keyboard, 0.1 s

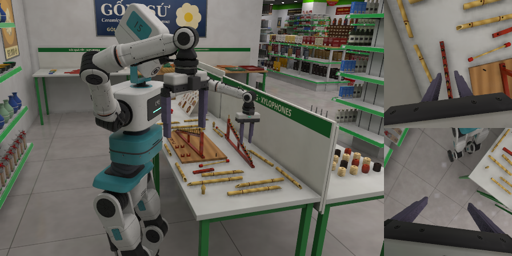R -14 292 878, 0 100 0, 73 0 69, 128. L 319 623 1662, -1 100 0, -98 -1 -20, 40. Base. Camera 739, 1 31 95, 100 -2 0

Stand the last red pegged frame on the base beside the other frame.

L> d2 f3
